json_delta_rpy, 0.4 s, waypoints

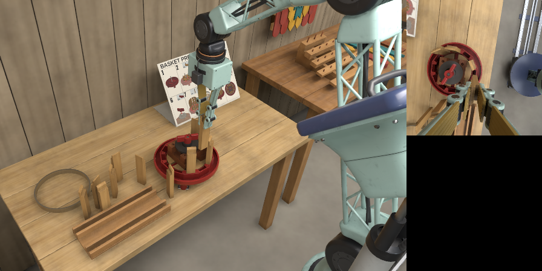R 657 -16 316, -1 1 -100, -100 0 1, 15. Base. Camera -66 687 1096, 55 -53 -64, -66 -75 6

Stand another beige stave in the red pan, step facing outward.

{"arm": {"position": {"x": -0.1, "y": -2.1, "z": -88.9}, "rotation": {"roll": -0.4, "pitch": -0.5, "yaw": 0.0}, "grip": 0.00}}
